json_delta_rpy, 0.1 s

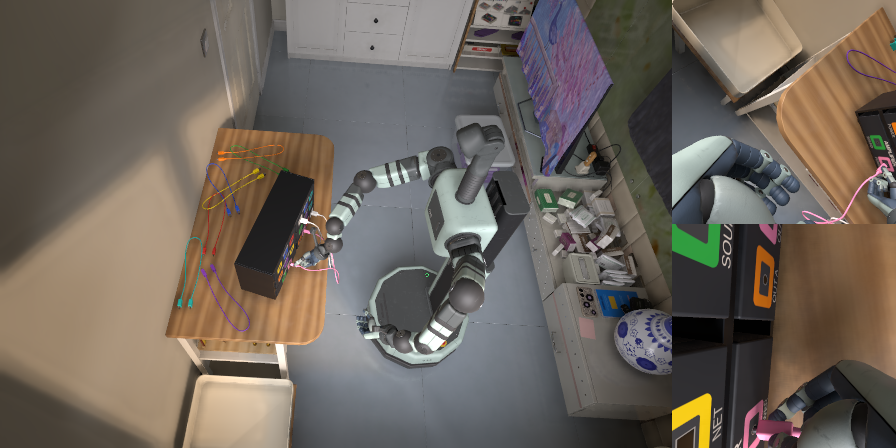R 636 0 49, 93 25 -26, -18 -31 -93, 0, tips 5 36 101, 13 52 106, 6 38 53, -9 36 47. L 416 306 220, 28 -94 -19, -43 -30 85, 24, tips 12 -21 104, 18 -58 106, 3 -57 105, -10 -58 102. Base. Camera 637 867 1658, -10 -54 -83, -99 9 5

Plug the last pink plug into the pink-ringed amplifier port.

{"right": {"position": {"x": 1.2, "y": 1.4, "z": 0.2}}}
